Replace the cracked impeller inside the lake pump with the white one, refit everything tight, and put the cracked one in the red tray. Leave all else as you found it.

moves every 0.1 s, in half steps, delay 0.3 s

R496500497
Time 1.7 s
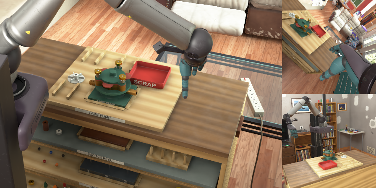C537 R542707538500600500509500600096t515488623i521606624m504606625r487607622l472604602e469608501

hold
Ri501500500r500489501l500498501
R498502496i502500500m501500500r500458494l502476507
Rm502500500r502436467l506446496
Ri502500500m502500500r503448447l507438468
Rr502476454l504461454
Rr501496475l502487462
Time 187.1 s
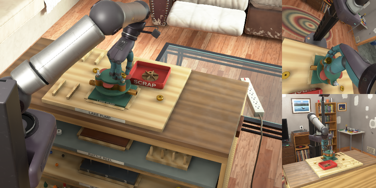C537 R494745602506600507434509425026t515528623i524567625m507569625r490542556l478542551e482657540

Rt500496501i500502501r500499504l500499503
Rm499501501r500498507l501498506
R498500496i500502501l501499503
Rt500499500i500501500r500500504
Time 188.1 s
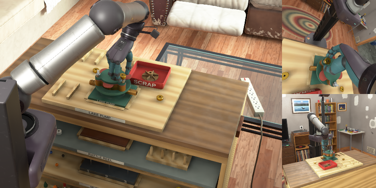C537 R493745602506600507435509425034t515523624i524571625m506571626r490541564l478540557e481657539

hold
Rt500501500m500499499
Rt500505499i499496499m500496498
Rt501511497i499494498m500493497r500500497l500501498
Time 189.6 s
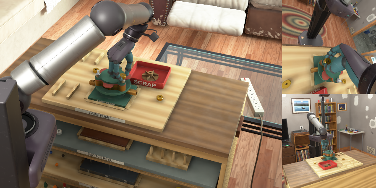C537 R493745602508600504415509448019t515529624i524562625m507564625r490540559l479539553e483656536

R500500500503656501500t502516495r500501499
R500500500502656499500i498493498m500492497r500501499l500501499
R500500500502656499500r500501499
R502500499502654499500t501517495r499501499
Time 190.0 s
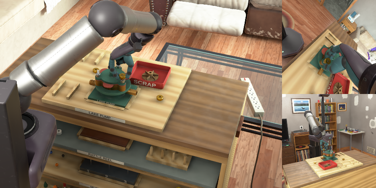C537 R492745602509600496405510531019t515529624i524562625m506564625r490541557l478540552e482649524

R501500497502654499500
R503500496502642499500
R502500495501622497500
R502500495501604497500
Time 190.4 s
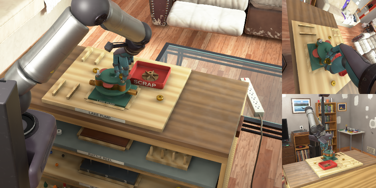C537 R492745602503599490464510593019t515528624i524562625m507563625r490542556l478541551e471636517

R500500496501592497500e394482606
R500500496500586500500
R500500496500582500500e391506614
R500500496500578500500
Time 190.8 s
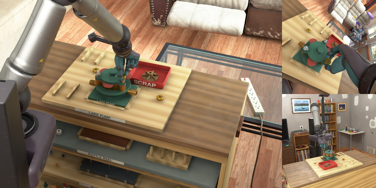C537 R493745602496599491536510593019t514529624i524562625m507564625r489543556l478542551e453627525

R500500496499580498500e388530616
R499502494497588499500t504516495m499491497
R499502494496598497500
R499500494496610497500e377580630
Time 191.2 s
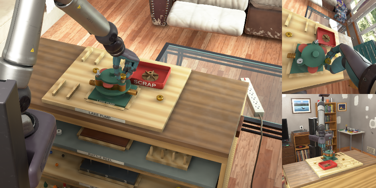C537 R493745602492600495575510566019t514529624i524562625m507564625r489543556l478542551e436625538

R499500494496626497500
R499500494496640497500
R497500495497650499500t500516495i499491497
R497500495497654499500
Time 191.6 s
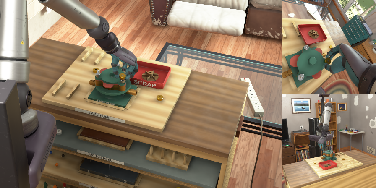C537 R493745602490599500598510519019t516529624i524563625m506564625r489543556l478542551e416630553

R497500495498654501500
R497500495498654501500
R496500496498654501500
R496500496498654501500
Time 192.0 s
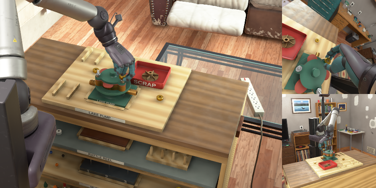C537 R493745602493600507581510442019t516529624i524562625m506564625r489543556l478542551e405645570

R496500496499654503500
R496500497499642503500t500511497i499495498m500495498
R496498497499606503500t500503500i500499500m500499500
R496498497499564503500t500498500i500502500m500501500
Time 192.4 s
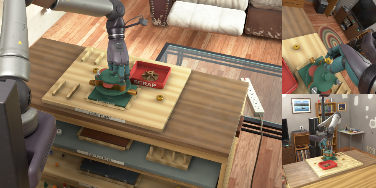C537 R493745602501600510507510401019t516529624i524562625m506564625r489543556l478542551e414659581

R498498496501530502500t500496500i500504500m500503500
R498500496t500496500i500504500m500504500
Rt500497500
Rt500499500i500503500r500499502l500499502
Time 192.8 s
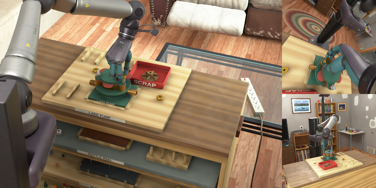C537 R493745602506600507444509418021t515528624i525563626m506565626r489543556l478542551e426664583

Ri499502500r500499504l500499503
Ri499502500r501497505l501497504
Rr500499506l501499505
Rr500500504
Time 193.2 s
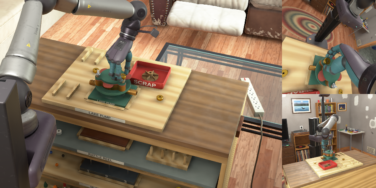C537 R492745602505600507440509421029t515524624i525567625m506569626r489543556l478541551e427664583

Rr500500504l501500503
Rr500500502
Rr500500502l500500502
Rr500500502
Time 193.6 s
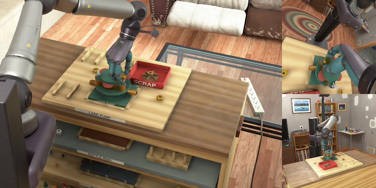C537 R493745602505600507440509420030t515524624i524569625m506569626r490540562l478539556e427664583

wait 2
R503500496502450499500
R503500496502402499500
R501500497502362499500
R499500498499348498500
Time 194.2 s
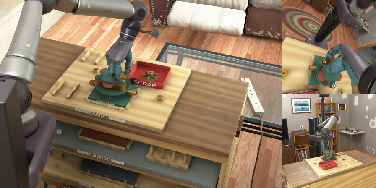C537 R493745602505600507441509420030t515524624i524569625m506569626r490540566l478539559e427664583

R501500497499342498500
R501498497499342498500
R501498497499340498500
R502498499499340498500
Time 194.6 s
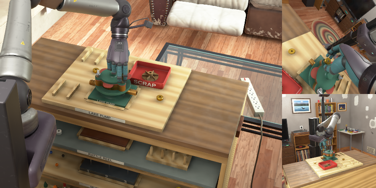C537 R493745602499599510509510401030t515524624i524569625m506569626r490540566l478539559e417659581

R502500499499340498500
R500500500499344498500
R500500500501356497500
R499500498502370499500
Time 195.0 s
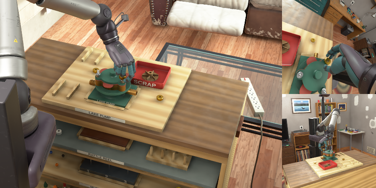C537 R493745602492599506583510445030t515524624i524569625m506569626r490540566l478539559e406647571

R499498498502384499500
R500496500502398499500e617464426
R502496499504408498500e615478434
R502496499504414498500
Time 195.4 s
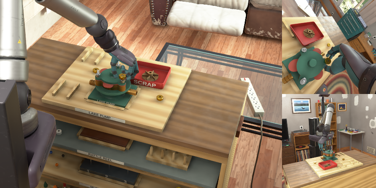C537 R493745602490599498597511521030t515524624i524569625m506569626r490540566l478539559e414632556

R503498496502418499500e618502437
R503498496503418501500e616512438
R503498496503416501500e611522445
R501498497504414503500
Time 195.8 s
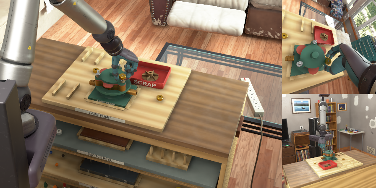C537 R492745602493599493574510567030t515524624i524569625m506569626r490540566l478539559e433625541

R499498498504402503500
R498498496504382503500e624558457
R498498496504364503500
R500498496504352503500
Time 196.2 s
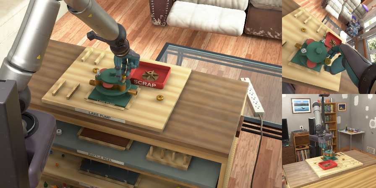C537 R493745602496599490541511591030t515524624i524569625m506569626r490540566l478539559e450626527

R499498494503346501500
R498500492501344502500
R498500492501342502500
R498502492499342503500
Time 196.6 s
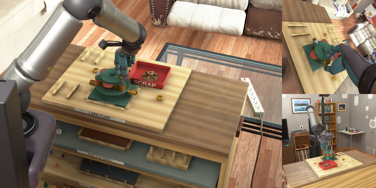C537 R493744602504599491462510592030t515524624i524569625m506569626r490540566l478539559e468634518

R498502492498344501500
R498502492498344501500
R498500492497344499500t500504500i500495500m500494499
R497500495498344501500
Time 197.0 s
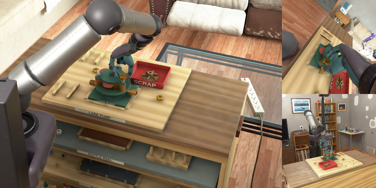C537 R493744602509600498404509528030t515524624i524569625m506569626r490540566l478539559e481647523

R497498495497370499500t500504500i500495500
R498500496497416499500t500504500i500499500m500501500
R500500496497488499500t500502499i500497499m500498499
R500500496500560500500t500508498i499494498m500495498r500500497l501500498
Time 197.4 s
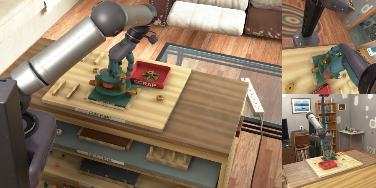C537 R493744602508600506418510444023t515527624i524566626m506565625r490540566l478539559e483655535

R499500498500614500500t501514496i499491498m500491497
R499500498500642500500i499493498r500500497l501501497
R498500501500654500500t503514496i499492498r500500497
R498500501501656502500m500492497r500500497l501500498
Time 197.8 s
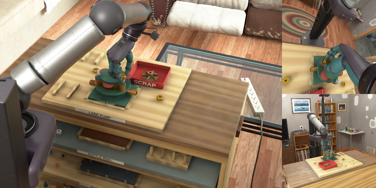C537 R493744602508600505420509440021t514529624i524565625m506565625r490540565l479539558e482656538

R500500500501658502500r500500497l500500498
R500500500503658501500r500500497l500500498
R500500500502658499500
R500500500502656499500t502514496r500501497l500501498
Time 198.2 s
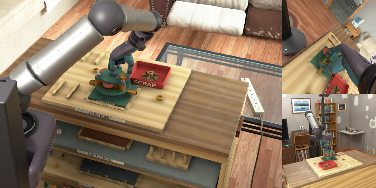C537 R493745602510600497402510519020t515530624i524564625m506564625r490540561l479540556e482651528

R502500499502656499500
R501500497502656499500
R503500496502644499500m500494498r500501498l500501498
R503500496502624499500
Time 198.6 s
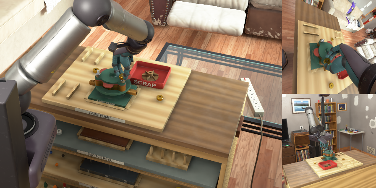C537 R493745602504599490453510588019t515529624i524564625m506563625r490541558l478541553e474639518

R502500495502604499500e398474595
R500502496501594497500t503516495r499502499e396486605
R501502497501586497500
R501502497501582497500e387508619
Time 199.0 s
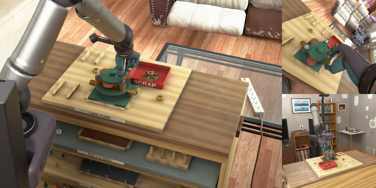C537 R493745602496599490530510595019t515529624i524564625m506563625r490542556l478542551e457628523

R501502497499580498500e387520619
R501502497499580498500
R501502497497590499500e381546624
R501500497497598499500
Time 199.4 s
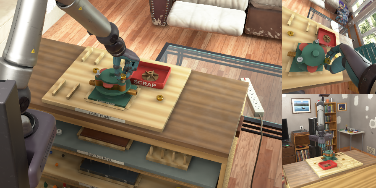C537 R493745602493600494567510573019t515529624i524564625m506563625r490543556l478542551e440624535

R500500496496612497500
R500500496496628497500
R500500496496642497500
R500500496496650497500
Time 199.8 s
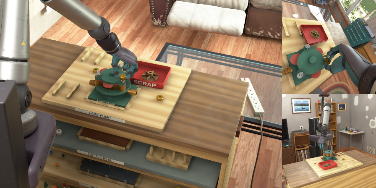C537 R493745602489599499596511525019t515529624i524564625m506563625r490543556l478542551e422628549

R498500496496654500500
R498502496496654500500
R498502496496654502500
R498502496496654502500
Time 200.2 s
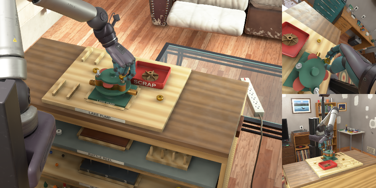C537 R493744602492599507586510449020t515529624i524563625m506563625r490543556l478542551e406641567

R498502496496654502500
R498502496496654502500
R498502496497640504500t503509498i499496499m500496499
R498500496499602503500t501501500i500499500m500499500
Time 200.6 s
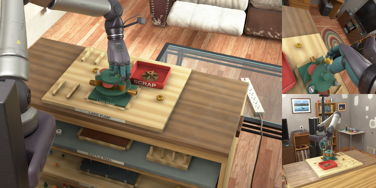C537 R493745602500599511516510402020t514529624i524564625m506563625r490543556l478542551e411656579

R498500496499560503500t500498500i500501500m500501500
R498500496499528503500t500496500i500504500m500503500
Rm500503500
hold
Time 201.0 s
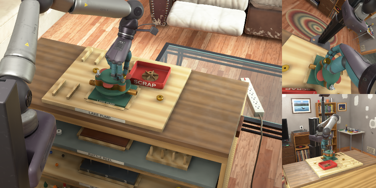C537 R493745602506599508446510416021t514528624i524564626m506564625r490543556l478542551e425663583

Ri500502500m500502500r500499502l500499501
Rt501499500m500502500r501496503l501497503
Rr500499505l500499504
Rr500499504l500499503
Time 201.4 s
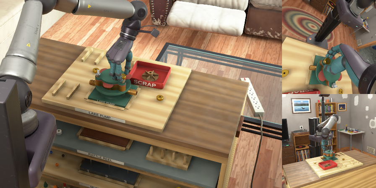C537 R493744602506600507440509421028t514525624i524568625m507568625r490543556l478542551e427664583

R500502496500480500500r500502505l500501504
R500502496502436499500r500499505l501499505
R501502497502390499500i499500500r500499505l501499504
R501500497502360499500
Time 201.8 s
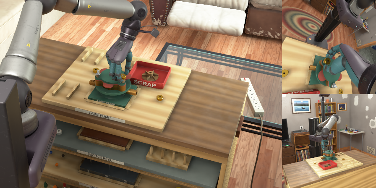C537 R493745602506600507440509420030t515524624i524569625m507569625r490541561l478540555e427664583

R501498497499346498500r500500501
R501498497499342498500
R501498497499342498500
R502500499499342498500
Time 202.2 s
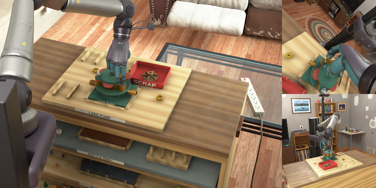C537 R493745602501599510494510401030t515524624i523569625m507569625r490540566l479539559e419661582

R502500499499342498500
R502500499499342498500
R500500500501346497500
R500500500501360497500
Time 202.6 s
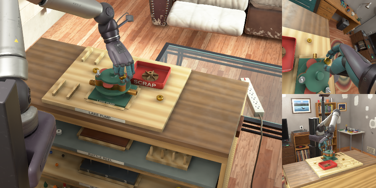C537 R493745602493599508565510425030t515524624i523569625m507569625r490540566l479539559e407649574

R499500498502374499500
R499498498502388499500
R502496499502402499500e618468428
R502494499504412498500e616482432
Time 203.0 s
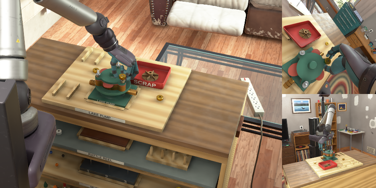C537 R493745602490599499599510509030t515524624i523569625m507569625r490540566l479539559e411634559

R501496497504418500500e616494436
R503498496503418501500
R503498496503418501500e616516438
R503498496503416501500e609526446
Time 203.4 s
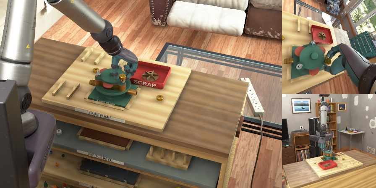C537 R492745602492599493579510561030t515524624i523569625m507569625r490540566l479539559e430626543

R501498497503412501500
R501498497504396503500
R501498497504376503500
R500498496504360503500
